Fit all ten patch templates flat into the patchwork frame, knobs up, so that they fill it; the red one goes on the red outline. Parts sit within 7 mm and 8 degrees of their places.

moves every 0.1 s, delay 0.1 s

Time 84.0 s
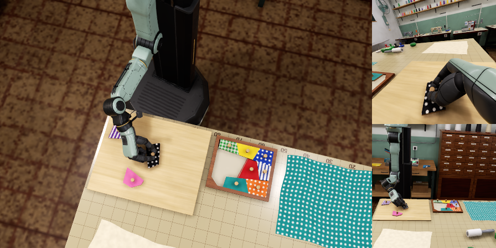C575 R469844312567572482475500403002t519539649i522568650m508552585r487548575e465817432

R512478499500502500500m500500499r500501499
R522478499500503500500
R532482498500505499500
R539490497500506499500
R542497497500507500500
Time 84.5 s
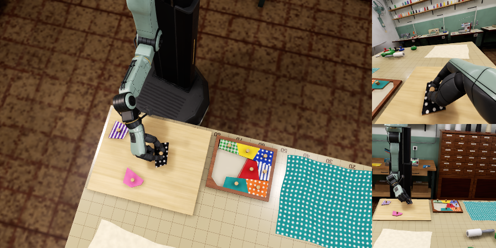C575 R480833310566572478468500405002t519539649i522568650m508552584r487549574e465817434

R543499497499507500500
R543500497499507499500
R543500497500507499500
R544500497500507499500
R544500497500507500500
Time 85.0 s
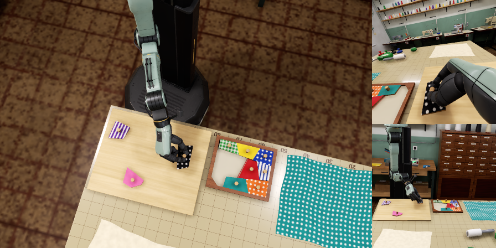C575 R505833308562572469455500410002t519539649i522568650m508552584r487549574e464817436

R545500497500508500500
R547499496500508499500
R548500496500507499500
R549500496500508500500
R550500496500508500500
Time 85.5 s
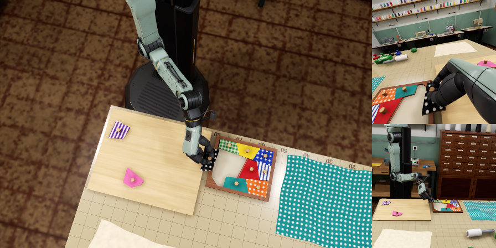C575 R531833305557571460442500418002t519539649i522568650m508552584r487549574e467817426

R549500496500508499500
R543505497500507499500
R536511498500505500500
R526514498500504500500
R516514499
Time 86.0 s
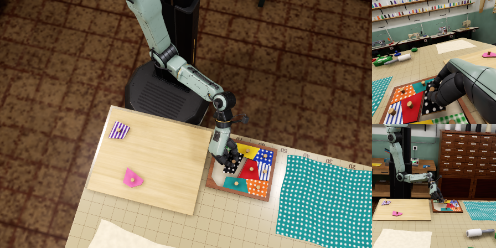C575 R554836303551571452432500427002t519539649i522567650m508552584r487549574e481815414

R507511500501501500500
R502507500
R500503500
hold
hold
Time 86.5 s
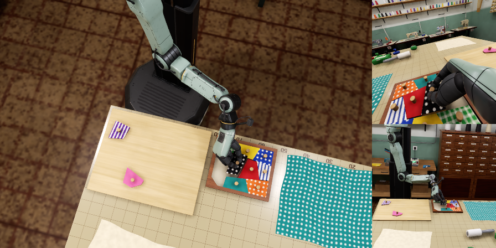C575 R557841303550571451430500428002t519539649i522567650m508552584r487549574e485814412

R501504496500498500500
R502508492500497500500
R501508494
R500505499
R500505501
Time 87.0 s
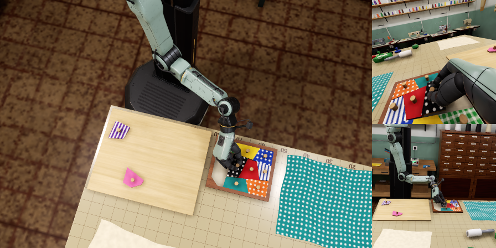C575 R558844300552571453432500427002t519539649i522567650m508552584r487549574e485814411

R500506501
R501505499
R503503499
R502502499
hold
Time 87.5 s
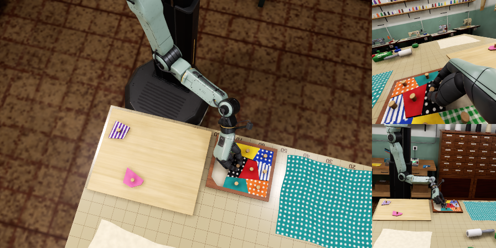C575 R559846300552571452432500427002t519539649i522568650m508552584r487549574e485813411

hold
Ri500498499
Rt500501500i500499500
R499499500t500499500i500501500
hold
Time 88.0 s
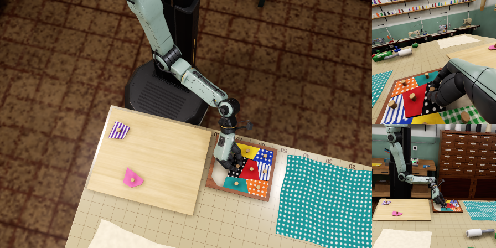C575 R559846300552571453432500427002t520539649i522568651m508552584r487549574e485813411

R500499500t500499500i500501500
R500499500t500499500i500501500
R500497500t500497500i499503500
R500495500t500494500i499508500m500500502r500500502
R500489500t500491500i498511500m500500503r500499503
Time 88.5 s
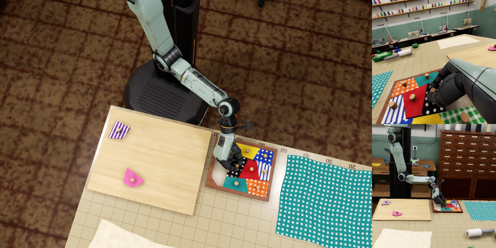C575 R559845300551571452432500427006t519536649i521571650m508552584r487549574e485813411

R499483500i499510500r500499504
R494482499t500497500m500500503
R488483498500499500500t500501500r500500502
R477487498500498500500m500500502
R466491498500498500500
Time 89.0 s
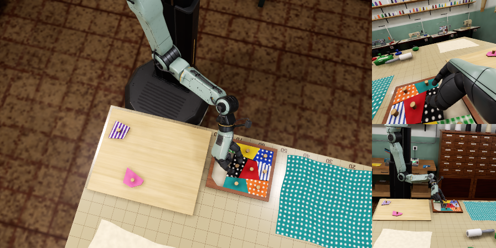C575 R555837300552571453433500426018t519530649i520582650m508552588r487548579e484814411

R457495498500498500500
R451498499500498500500
R448500501499498500500
R448500503499498500500
R449500505500498500500
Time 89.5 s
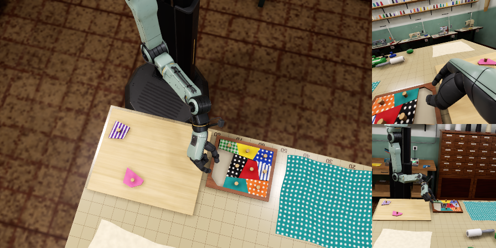C575 R529835300554571455436500423018t519530649i520582650m508552589r487549579e471817420

R449500506500498500500
R449501508500498500500
R449501510500498500500
R449500512500498501500
R450500513500498501500
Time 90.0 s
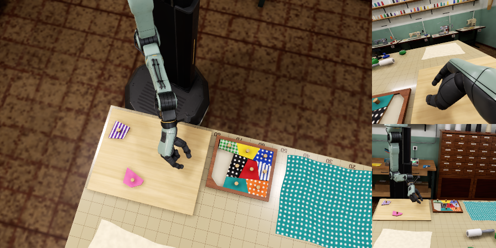C575 R500835305557571459440501420018t519530649i520582650m508552589r487549579e463817435

R453500514500498500500
R455501514500498500500
R457501515500498501500
R458501516500498501500
R458500517500498501500
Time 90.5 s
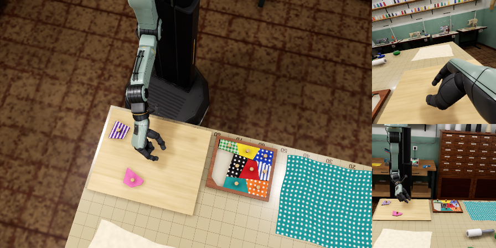C575 R474835313558571461444500417018t519530649i520582650m508552589r487549579e466816445

R459501519500498500500
R460501519500498500500
R460500520501498501500
R461500521501498501500
R461501521501498501500
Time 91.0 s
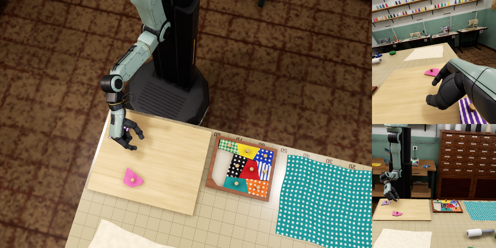C575 R452835325560571463448500415018t519530649i520582650m508552589r487549579e473816446

R462501523501497500500
R464501523501497500500
R468501521501498501500
R475505516501498501500
R483512512
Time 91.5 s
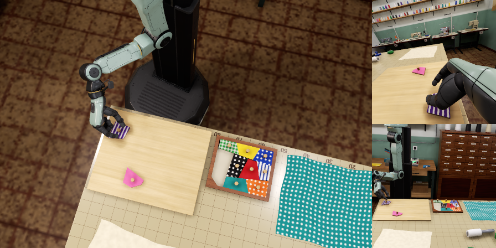C575 R432835337561572465451499413018t519530649i520582650m508552589r487549579e475817439

R491512506
R496505502
R499501500
hold
Rt500501500i500498500
R503505499t500504500i500494500
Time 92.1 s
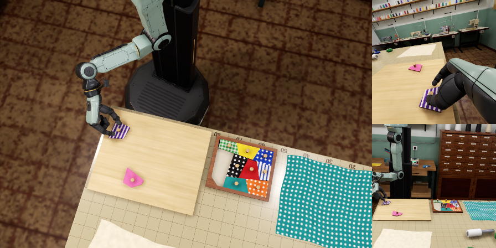C575 R429839340561572467452500412018t519530649i520582650m508552589r487549579e474817437

R507513497t500505500i500493500
R507516498t500505500i501493500
R503513499t500505500i501493500
R500508500t500504500i501493500
Rt500504500i501493500
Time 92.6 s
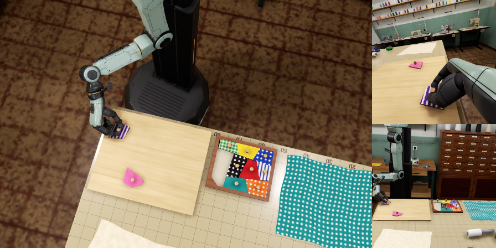C575 R431844339561572467452500412007t520537649i521573651m508552589r487549579e475817438

Rt500505500i501493500
Rt500501500
Rt500503499i500495498m500500499r500500499
Rm500500497r500500497
Ri500497498m500500496
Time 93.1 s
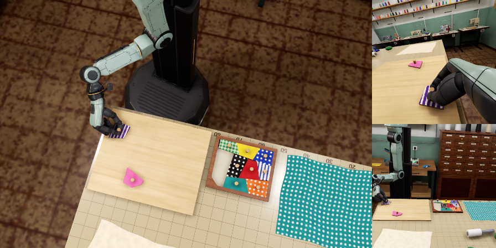C575 R431845339561572467452500412002t519538649i522567651m508552589r487549579e475817438

Rr500500497
hold
R500496500
R500491500
R503485498501499500500m500500498r500501499
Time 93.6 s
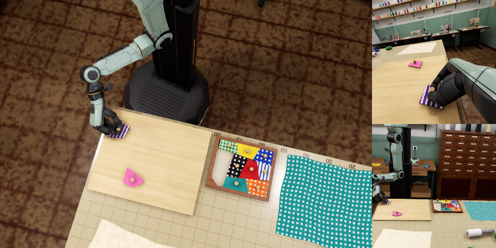C575 R431844339561572467452500412002t519539649i522567650m508552585r487549575e475817438

R508480496
R516478492500499499500
R525480487
R533486483500499500500
R540494481499498500500
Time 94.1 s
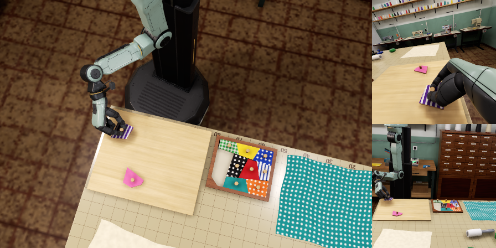C575 R438834335562572468453501412002t519539649i522567650m508553583r487550574e474817439

R544499480
R545500480499499499500
R545500482500498499500
R545500483
R546499484499499500500
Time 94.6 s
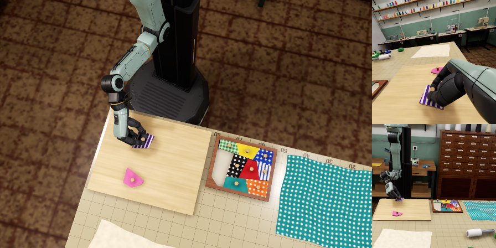C575 R462833324563572471456501410002t519539649i522567650m508552583r487550574e472816445

R547500485499499500500
R547500486499499499500
R548500488499498499500
R548500489
R548500489500499500500
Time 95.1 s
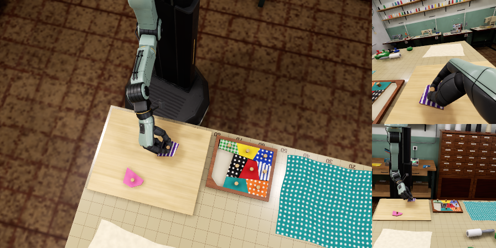C575 R488833316563572472459501409002t519539649i522567650m508552583r487550574e465816444

R548500491500498500500
R548500492
R548500493500499499500
R549499494500498499500
R549499496
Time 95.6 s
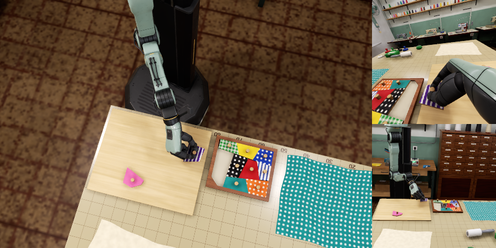C575 R515833311564572473461501408002t519539649i522567650m508552583r487550574e463817435

R548500497500498500500
R544504499
R539509500
R529512500500499500500t501503499i500498499
R519514501
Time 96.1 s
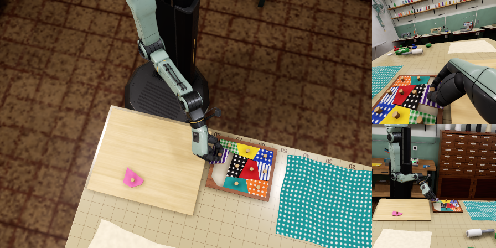C575 R541835309565572475463500407002t519539649i522567650m508552583r487550574e468817424

R510513501500499499500
R503510500
R500505500
hold
hold
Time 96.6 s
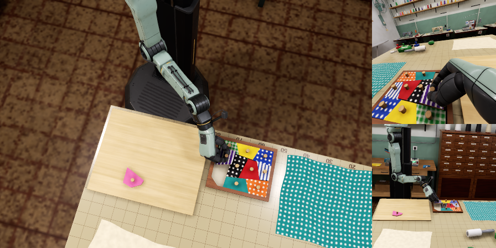C575 R546840310565572475464501407002t520540648i522568650m508552583r487550574e469817423

R499500500
R497505498499499500500
R495509496499497500500
R495509497
R498506499
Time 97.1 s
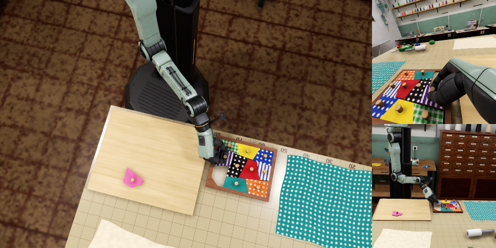C575 R545843309566571477467500406002t520540648i522568650m508552583r487550574e469817424

R500506501
R500506501
R499504502
R498502503
R499502502
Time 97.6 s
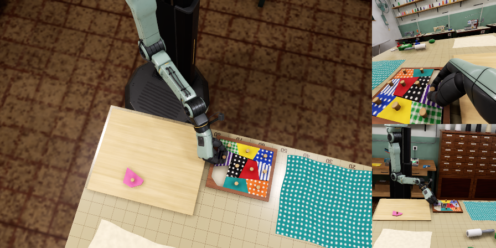C575 R545846309566571477467500406001t520540648i522568650m508552583r487550574e468817424

R499502501500500501500
hold
R500501500
hold
hold
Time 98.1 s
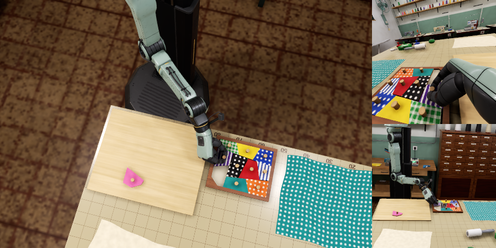C575 R545847309565572476466500406002t521540648i522568650m508552583r487550574e468817425

hold
R500499500t500501500i500499500
Rt500499500i500501500
hold
R500499500t500499500i500501500
R500498500t500498500i500501500
R500497500t500497500i499503500
R500495500t500493500i499508500m500500502r500500502
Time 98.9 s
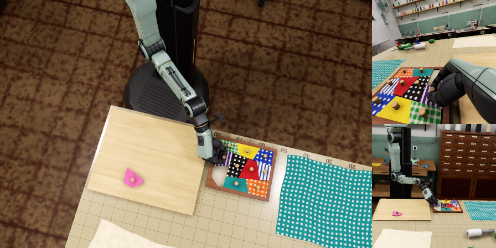C575 R544846309565572477466500406005t520538649i522570650m508553583r487550574e468817425

R500489500t500491500i499511500m500500503r500499503
R499483500t499494500r500499504
R495481499m500500503r500499503
R488482497t499501500
R478486494500499500500m500500503r500500501
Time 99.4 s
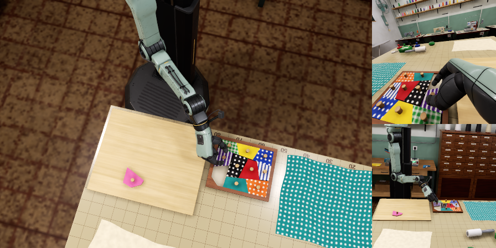C575 R543838309565572476466500406018t520529649i520581650m508552587r487548579e468817424

R468491492500498500500t500501500
R459495489500497500500
R453498488500497499500
R452500487500497499500
R452500487500498500500
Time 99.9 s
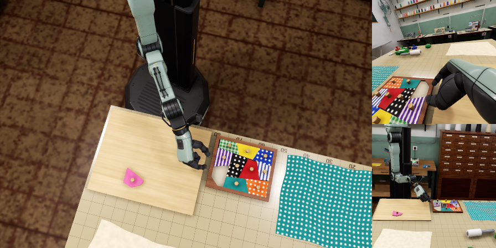C575 R522835304567571480471500404017t519531649i520582650m508552589r487548579e466817426

R451500487499498500500
R451500488500498500500
R451500488500498500500
R451500487500497501500
R451500487500497501500
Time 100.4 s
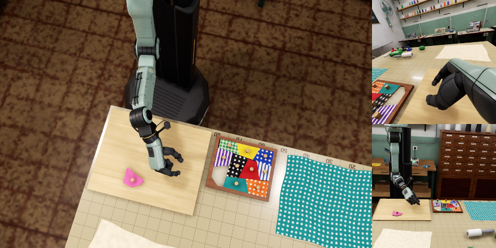C575 R494835297569571483476500403017t519531649i520582650m508552589r487548579e464817422

R452500487500498500500
R452500487500498500500
R451500487500497500500
R451500487500497500500
R452500488500498500500
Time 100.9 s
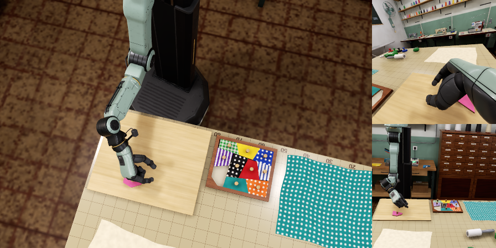C575 R467835291570570486482499402017t519531649i520582650m508552589r487548579e458815410

R458500489500498501500
R465501491501498501500
R475506494
R484511496500500500500
R493509498
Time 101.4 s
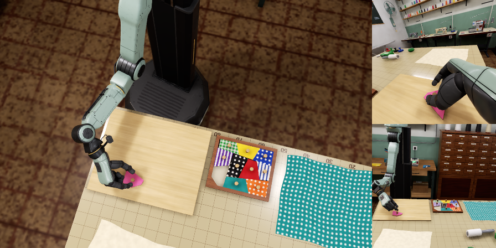C575 R447837286571570489485500401017t519531649i520582650m508552589r487548579e448811398

R498503499
hold
hold
R504509499t500503500i500495500
R508517499t500505500i500493500
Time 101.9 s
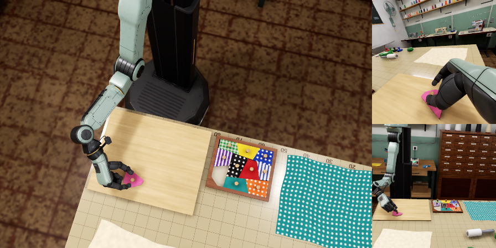C575 R446838285571570489485500401017t519531649i520582650m508552589r487548579e447811398

R506517500i500493500
R502511500500500501500t500504500i501493500
R500505500t500504500i501493500
R499501500500500500500i501493499
Rt500504500i501493499
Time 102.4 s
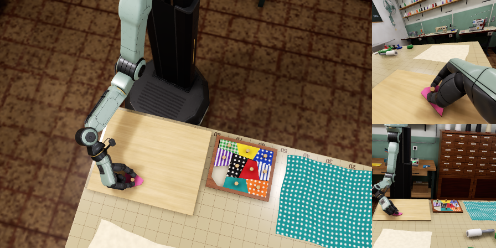C575 R448845285570570490485500401005t520537649i521570651m508552589r487548579e448811398

R500500500t500504500i501495500
Rt500503499i500497499m500500499r500500499
Rm500500497r500500498
Rm500500496r500500497
Rm500500496r500500497
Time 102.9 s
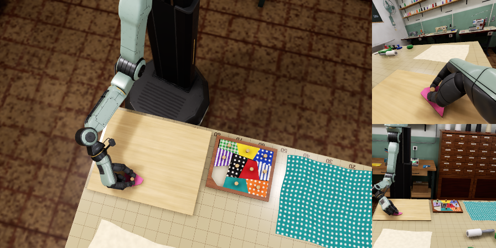C575 R448845285570570490485500401002t519539648i522567650m508553587r487549578e448811398

R500499500
R500494500
R501489500m500500499r500501499
R505483500500502500500
R511478501500504500500
